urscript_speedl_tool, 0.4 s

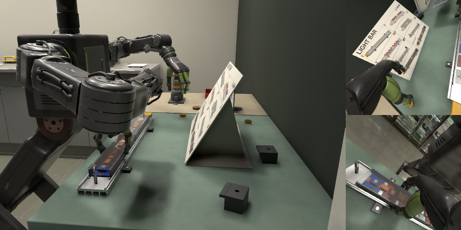R -172 323 760, 0 100 0, -99 0 12, 53, tips 16 13 124, 24 81 126, 6 81 125, -10 43 56, -22 42 51. L 15 224 1176, 0 100 0, -68 0 74, 71, tips 14 -4 124, 24 -90 125, 6 -90 126, -10 -40 66, -21 -39 59. Base. Camera 368, 0 28 96, 100 0 0

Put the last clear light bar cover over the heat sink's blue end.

speedl(in_tool([0.001, 0.000, -0.008, 0.00, 0.01, -0.01]), a=5) # right
rq_move(86) # right
set_thumb([-0.003, -0.050, 0.005]) # right
set_index([0.001, 0.030, 0.001]) # right
set_middle([0.000, 0.033, 0.005]) # right
set_ring([0.000, 0.000, 0.000]) # right
set_little([0.000, 0.000, 0.000]) # right
speedl(in_tool([0.000, 0.000, 0.000, 0.00, 0.00, 0.00]), a=5) # left
rq_move(67) # left
set_thumb([0.000, 0.000, 0.000]) # left
set_index([0.000, 0.000, 0.000]) # left
set_middle([0.000, 0.000, 0.000]) # left
set_ring([0.000, 0.000, 0.000]) # left
set_little([0.000, 0.000, 0.000]) # left
set_base([0.000, 0.000, 0.000])
